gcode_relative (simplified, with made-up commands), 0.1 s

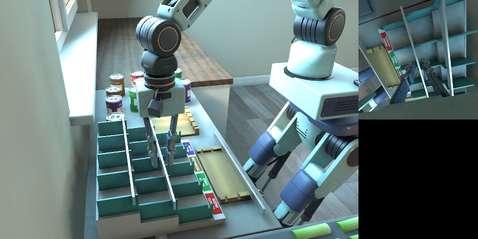R 540 217 881, 0 0 -100, 100 -1 0, 22. Base. Camera 635 792 1299, -20 -85 -48, -97 23 0

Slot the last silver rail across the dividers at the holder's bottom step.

G91 G1 X0.0 Y0.0 Z5.9
